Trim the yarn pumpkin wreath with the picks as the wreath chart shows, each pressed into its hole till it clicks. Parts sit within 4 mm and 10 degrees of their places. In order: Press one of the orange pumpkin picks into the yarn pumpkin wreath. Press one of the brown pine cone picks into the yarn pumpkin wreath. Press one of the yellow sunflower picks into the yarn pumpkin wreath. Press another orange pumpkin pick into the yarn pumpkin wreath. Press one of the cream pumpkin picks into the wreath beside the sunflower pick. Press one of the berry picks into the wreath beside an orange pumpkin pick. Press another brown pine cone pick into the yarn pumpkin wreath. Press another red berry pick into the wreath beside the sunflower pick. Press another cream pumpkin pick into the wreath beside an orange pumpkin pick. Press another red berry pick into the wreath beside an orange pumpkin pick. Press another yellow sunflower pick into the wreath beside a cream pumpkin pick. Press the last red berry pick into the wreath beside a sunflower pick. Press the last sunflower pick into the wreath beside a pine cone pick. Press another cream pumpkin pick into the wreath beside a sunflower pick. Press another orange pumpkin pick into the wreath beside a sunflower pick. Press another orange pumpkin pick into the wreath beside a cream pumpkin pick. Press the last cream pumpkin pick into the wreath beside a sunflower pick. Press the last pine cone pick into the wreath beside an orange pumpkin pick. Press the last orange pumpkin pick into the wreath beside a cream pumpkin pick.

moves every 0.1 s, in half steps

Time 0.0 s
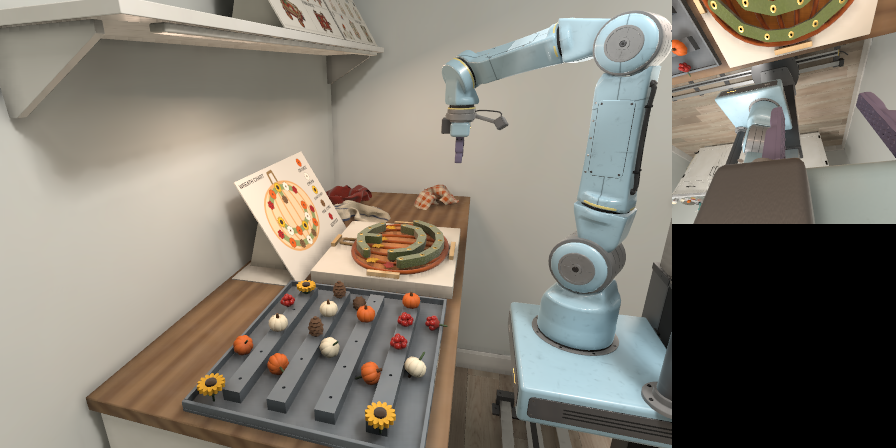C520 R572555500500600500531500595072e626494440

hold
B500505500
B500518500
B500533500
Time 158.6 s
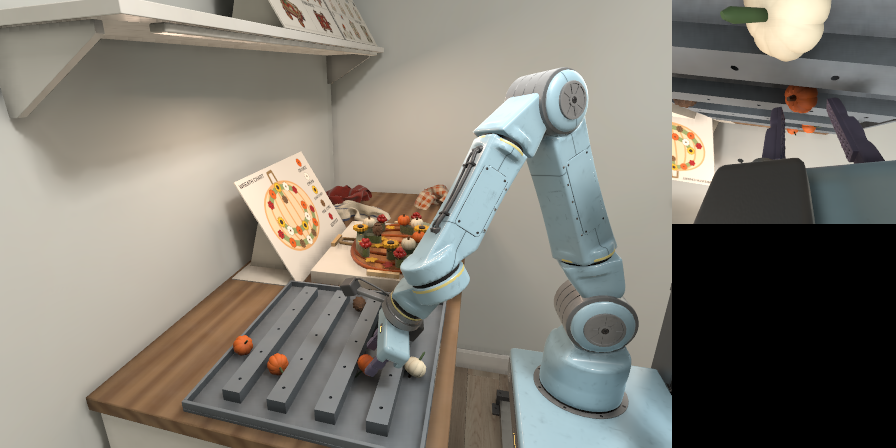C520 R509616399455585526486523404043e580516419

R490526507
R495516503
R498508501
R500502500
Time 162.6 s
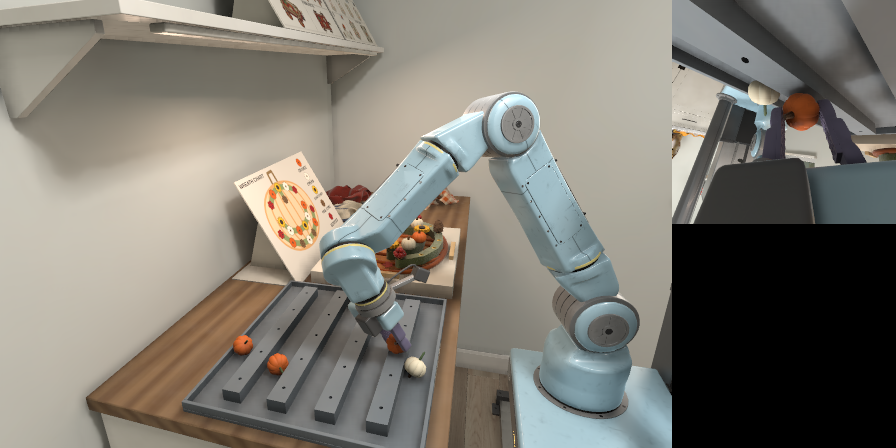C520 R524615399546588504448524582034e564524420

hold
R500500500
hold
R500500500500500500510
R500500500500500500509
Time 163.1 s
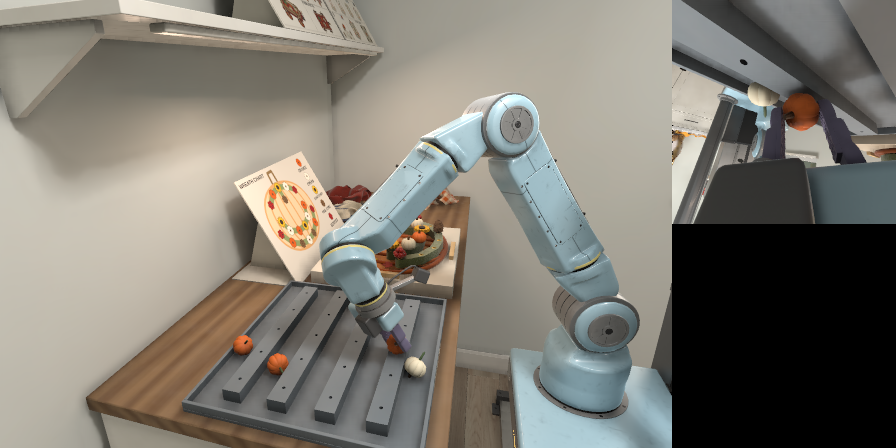C520 R525615399547588504449524583035e564524420

hold
hold
hold
R501500497
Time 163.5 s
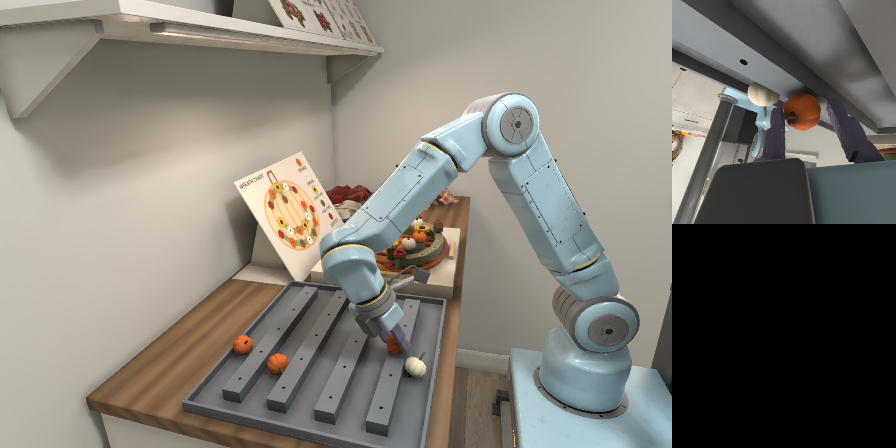C520 R525615399547588504449524583043e564524420

R502498495501498502500
R504500498505478506500
R506504504512456510500
R507506505517448507500
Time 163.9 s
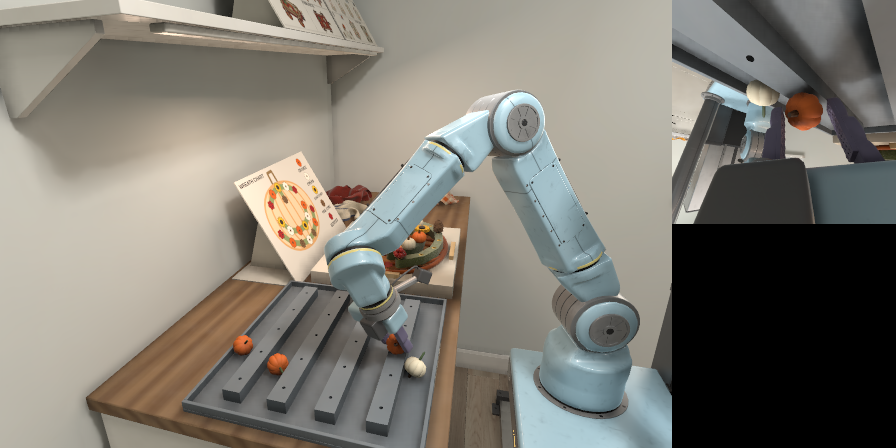C520 R525615399543590511439520577043e566523418

R505506506521448506500
R503504507528450502500
R503502507533454499500
R502502508540460496500
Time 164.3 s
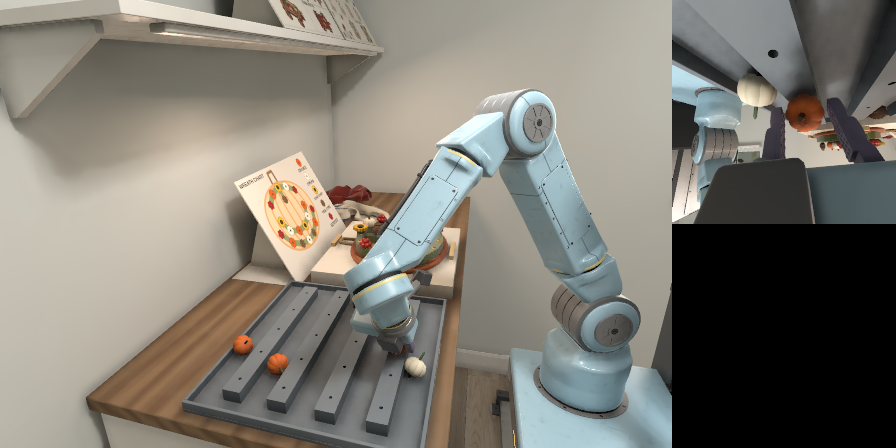C520 R526616401528584546411504546043e566523411

R500500509541468493500
R498500505525480497500
hold
R501500502502500499500
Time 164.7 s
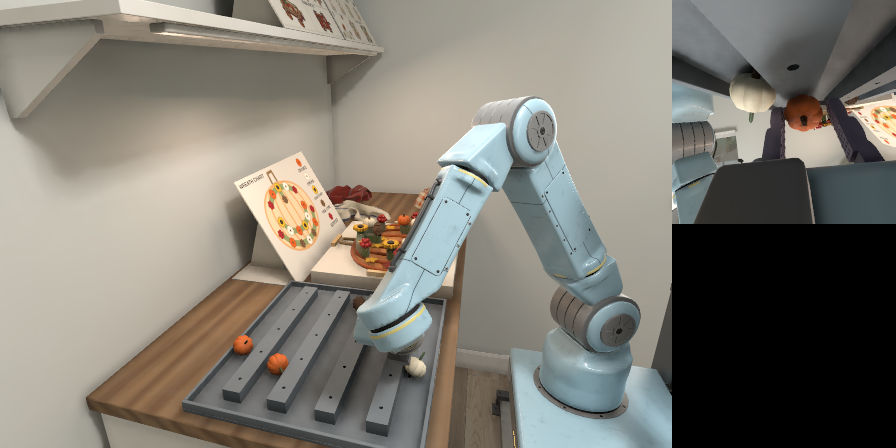C520 R526616402521573565405499532043e564525405

hold
hold
R500500500500500500460
R500500500500500500460
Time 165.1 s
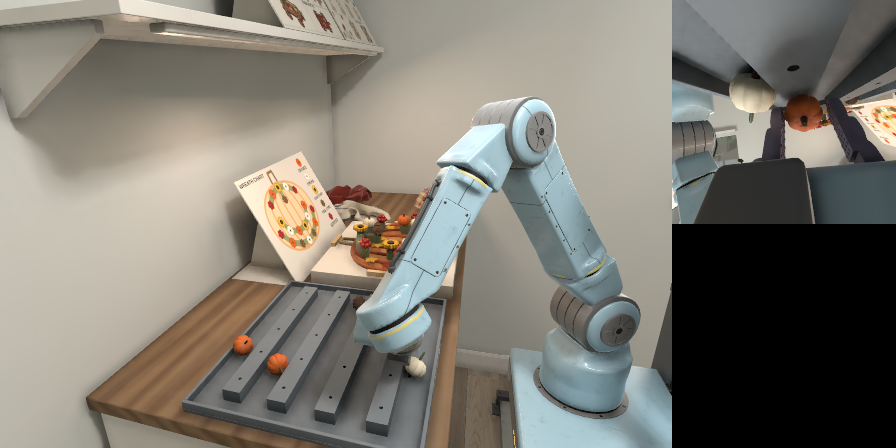C520 R526616402522573565405499532043e564525405

R500500500500500500460
R500500500500500500463
hold
hold
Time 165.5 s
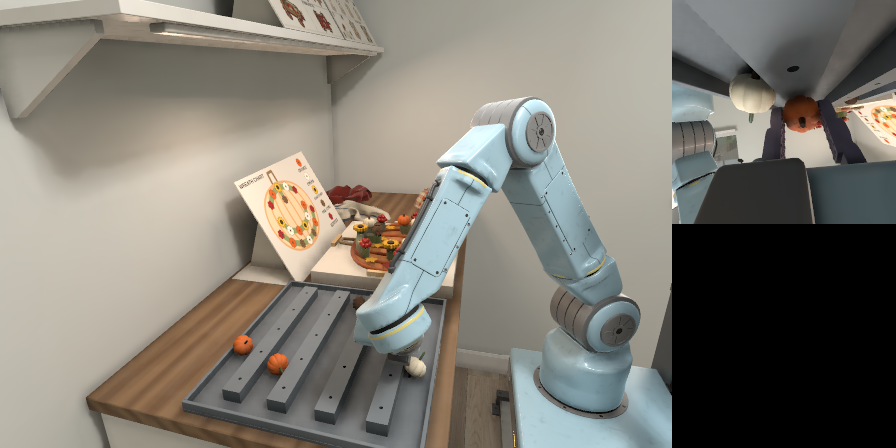C520 R526616402521573565405499532035e564525405

hold
hold
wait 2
R499474503498500501500
R500446509496502502500
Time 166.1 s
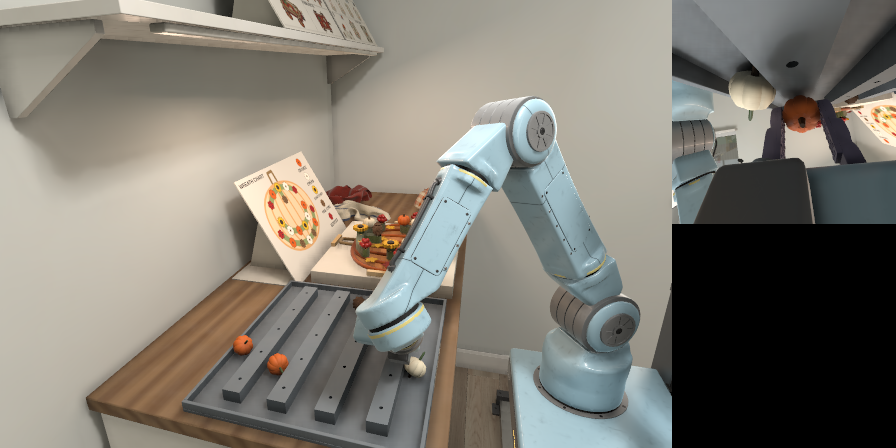C520 R526614402521573565405499532034e565524406

R500434531487506504500
R494432556478508509500
R493436586472512511500
R491446605470512512500
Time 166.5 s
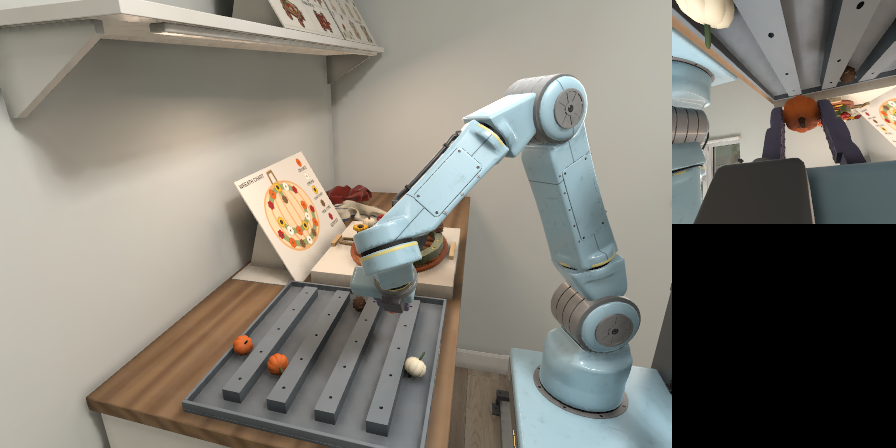C520 R525601411520581555407499536034e580516414

R488460617471514514500
R487470620474514515500
R486476622474512515500
R487482624472512516500
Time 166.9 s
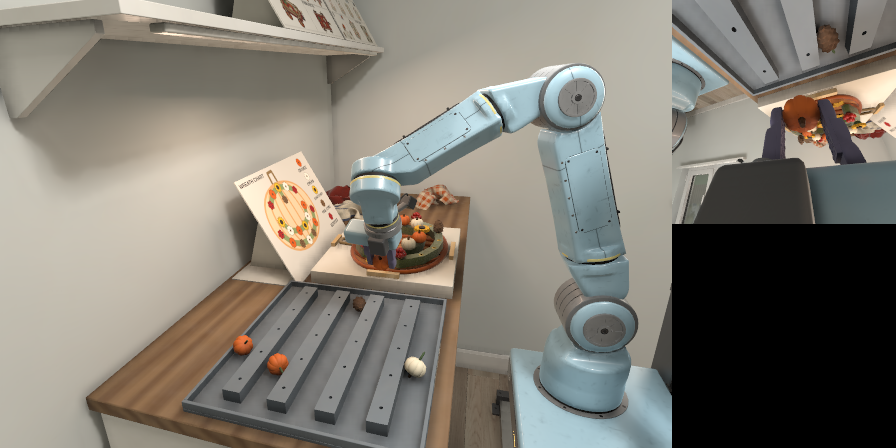C520 R522592440515594531412499547034e589513422

R487488624473512518500
R487494624475512517500
R487498624477512516500
R487502624476512519500
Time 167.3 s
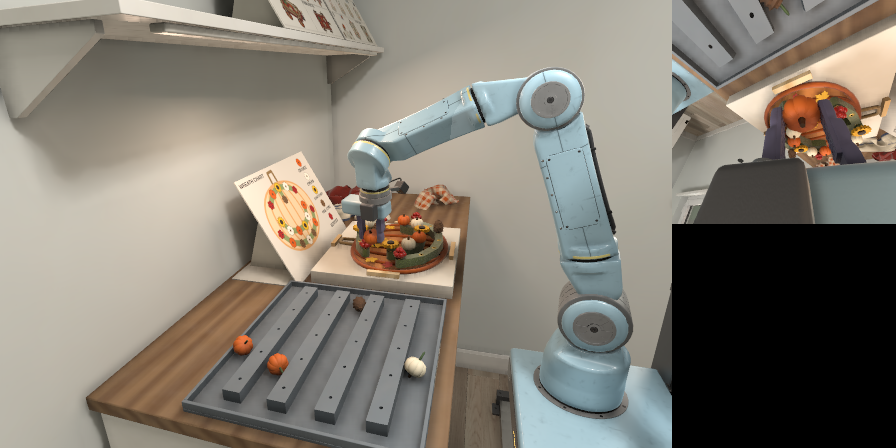C520 R519590468505599511417499555034e588515433

R486506622477514520500
R487512624475514521500e478530587
R486518613477512520500
R489522601478512519500
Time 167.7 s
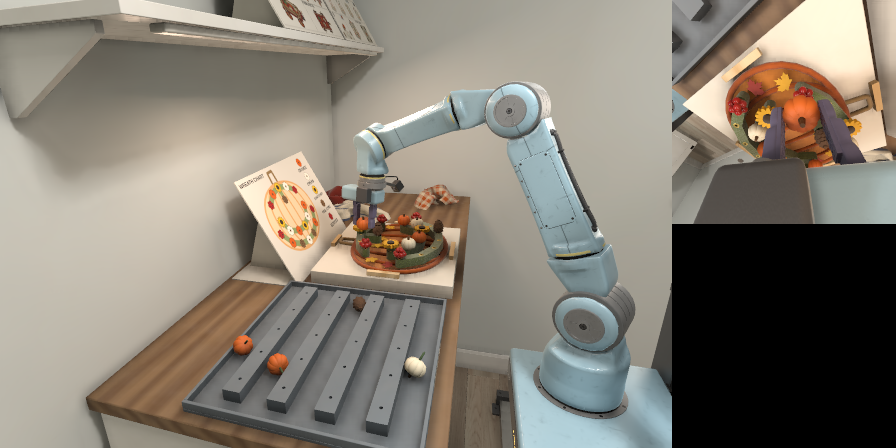C520 R516593495491599492423498564034e583521450

R489528579480512519500
R491532560483510515500
R494534538487506511500
R496534520493504508500
